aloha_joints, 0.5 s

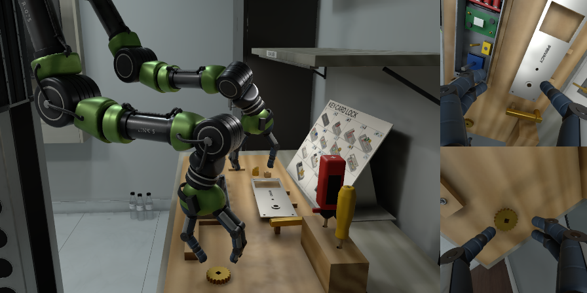R joints 26 8 81 -2 -111 -1, 469 -416 69, 26 -14 -95, 87 -40 30, 56, tips 0 -37 146, 12 36 147, -12 35 146. L joints -36 28 64 -29 -69 -126, 582 -91 144, -6 -1 -100, 97 22 -7, 83, tips 0 51 146, 12 -50 147, -12 -49 147. Torso joints 823. Base. Camera 439 -1056 465, 5 96 -27, 100 -5 0
[-0.628, 0.481, 1.121, -0.501, -1.199, -2.200, 0.66, 0.000, 0.051, 0.146, 0.012, -0.050, 0.147, -0.012, -0.049, 0.147, 0.455, 0.146, 1.406, -0.027, -1.944, -0.023, 0.44, 0.000, -0.037, 0.146, 0.012, 0.036, 0.147, -0.012, 0.035, 0.146, 0.823, 0.000, 0.000, 0.000]

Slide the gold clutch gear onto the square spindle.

[-0.539, 0.528, 1.097, -0.381, -1.037, -2.524, 0.67, 0.000, 0.050, 0.145, 0.012, -0.050, 0.147, -0.012, -0.050, 0.147, 0.564, 0.284, 1.160, 0.444, -1.935, 0.737, 0.45, 0.000, -0.037, 0.146, 0.012, 0.036, 0.147, -0.012, 0.036, 0.147, 0.823, 0.000, 0.000, 0.001]
